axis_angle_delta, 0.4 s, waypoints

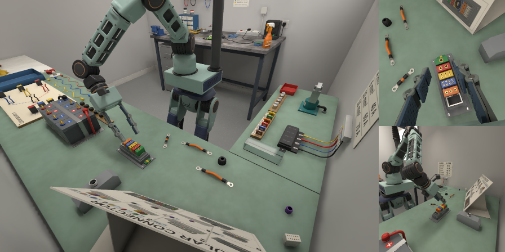R 532 109 973, 5 64 -77, 100 -8 0, 49. Base. Camera 779 624 1406, -60 -49 -62, -61 79 -4

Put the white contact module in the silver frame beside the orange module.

position: -1.0 14.2 -0.1; rotation: 0.11 -0.03 -0.99 13.6
base: 0.0 0.0 0.0
